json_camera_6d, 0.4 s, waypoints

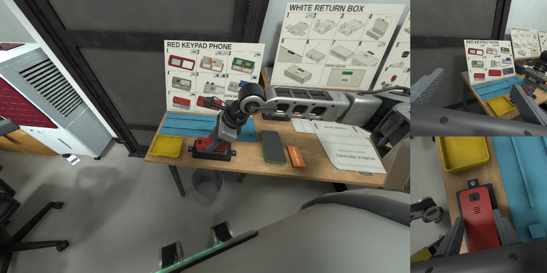R 22 18 488, -44 53 72, 13 -76 64, 48. L -392 -48 252, 56 -59 58, 81 52 -27, 110. Base. Camera 1247, 0 -64 -77
{"right": {"position": [0.022, 0.018, 0.488], "rotation": [-0.888, -0.376, -0.264, 0.133, -0.760, 0.637], "gripper": 0.048}, "left": {"position": [-0.392, -0.048, 0.252], "rotation": [0.147, -0.623, -0.769, 0.812, 0.520, -0.265], "gripper": 0.110}, "base": [0.000, 0.000, 0.000]}

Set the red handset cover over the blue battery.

{"right": {"position": [0.023, 0.025, 0.493], "rotation": [-0.892, -0.363, -0.270, 0.115, -0.759, 0.641], "gripper": 0.045}, "left": {"position": [-0.392, -0.048, 0.252], "rotation": [0.147, -0.623, -0.768, 0.812, 0.519, -0.266], "gripper": 0.110}, "base": [0.000, 0.000, 0.000]}
